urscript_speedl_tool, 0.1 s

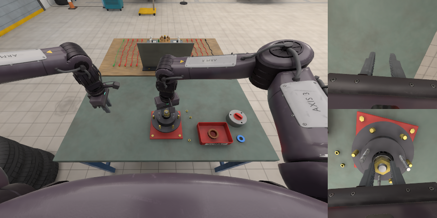R 15 535 350, 0 100 0, -95 0 -30, 31. L -286 494 350, 0 100 0, 9 0 -100, 30. Base. Head 0 55. Camera 686, 0 82 57, 100 0 0

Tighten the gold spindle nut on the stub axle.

speedl(in_tool([0.000, 0.000, 0.000, 0.00, 0.00, 0.00]), a=5) # right
rq_move(157) # right
speedl(in_tool([0.000, 0.000, 0.000, 0.00, 0.00, 0.00]), a=5) # left
rq_move(185) # left
set_base([0.000, 0.000, 0.00])
set_head([0.00, 0.00])
